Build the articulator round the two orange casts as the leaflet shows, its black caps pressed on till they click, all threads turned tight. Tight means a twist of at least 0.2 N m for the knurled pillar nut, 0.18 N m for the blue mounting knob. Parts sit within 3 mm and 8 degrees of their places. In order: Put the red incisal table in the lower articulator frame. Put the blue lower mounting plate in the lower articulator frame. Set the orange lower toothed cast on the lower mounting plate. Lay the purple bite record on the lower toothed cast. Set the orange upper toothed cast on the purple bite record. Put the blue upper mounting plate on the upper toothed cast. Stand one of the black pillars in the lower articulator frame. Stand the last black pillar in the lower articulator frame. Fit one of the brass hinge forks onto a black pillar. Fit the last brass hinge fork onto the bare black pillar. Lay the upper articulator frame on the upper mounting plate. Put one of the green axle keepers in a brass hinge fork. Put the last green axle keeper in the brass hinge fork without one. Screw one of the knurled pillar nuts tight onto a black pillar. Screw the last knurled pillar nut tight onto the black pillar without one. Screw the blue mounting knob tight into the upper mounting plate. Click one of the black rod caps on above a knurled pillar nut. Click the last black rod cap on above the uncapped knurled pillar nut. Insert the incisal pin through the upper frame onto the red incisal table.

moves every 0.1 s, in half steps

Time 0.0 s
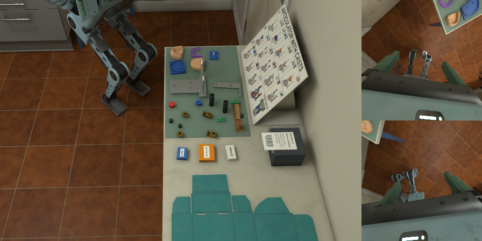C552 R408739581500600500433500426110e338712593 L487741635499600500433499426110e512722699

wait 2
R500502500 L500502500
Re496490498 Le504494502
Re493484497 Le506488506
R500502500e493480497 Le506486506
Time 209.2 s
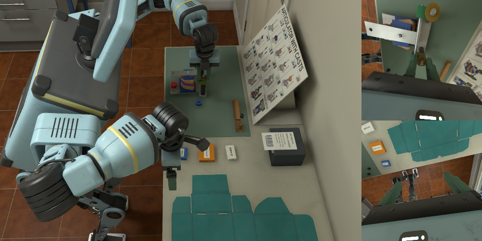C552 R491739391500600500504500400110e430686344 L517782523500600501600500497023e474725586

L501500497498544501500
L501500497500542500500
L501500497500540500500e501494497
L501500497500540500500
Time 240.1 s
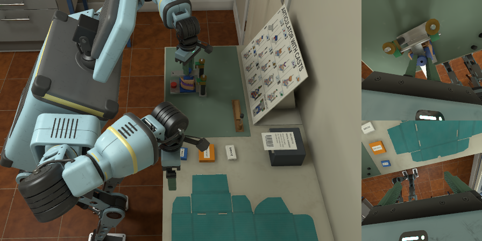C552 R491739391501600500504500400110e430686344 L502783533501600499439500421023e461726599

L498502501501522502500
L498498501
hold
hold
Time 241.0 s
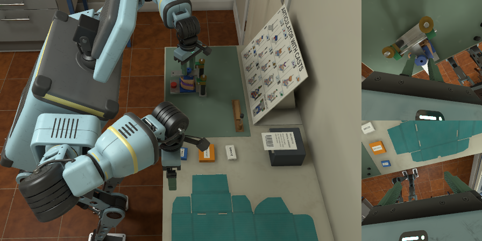C552 R491739391500600500504500400110e430686344 L502783533500600500432500427033e461726599

L500500500500476500500
L500500500500452500500
L500500500500424500500e498494501
L500500500500400500500
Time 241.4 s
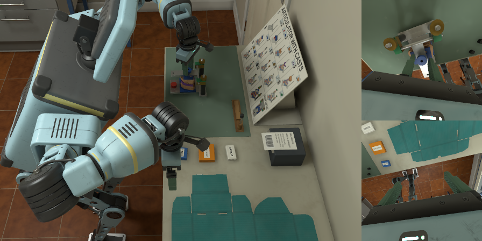C552 R491739391500600500504500400110e430686344 L502783533500600500461500408033e461725599

L500500500499390498500
L500500500499388498500e499492498
L501500502500388500500
L500500500500388500500
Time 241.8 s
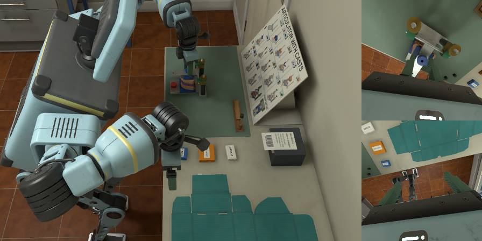C552 R491739391500600500504500400110e430686344 L502782534500600500542500409033e461724599

L500500500500388500500e501492497
L500500500499390498500
L500500500499388498500
L500500500500388500500e501490497
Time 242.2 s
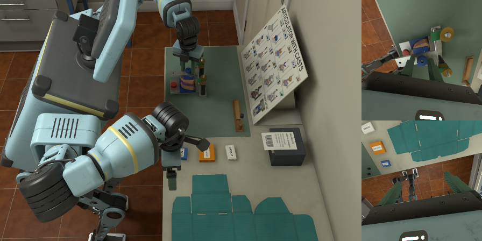C552 R491739391500600500504500400110e430686344 L502783534500600500596500472033e461723598

L500500500500388500500
L500500500502390499500
L500502500500388500500e499490498
L500500500499388498500
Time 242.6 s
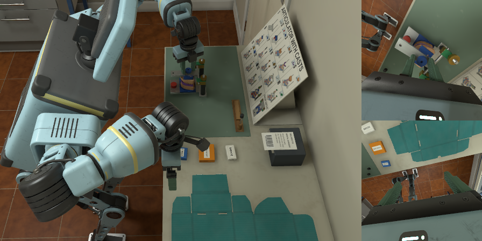C552 R491739391500600500504500400110e430686344 L502783534499600500585500553033e461721598

L500498500501388497500
L500500500500388500500e501494497
L500500500500388500500
L500500500500388500500
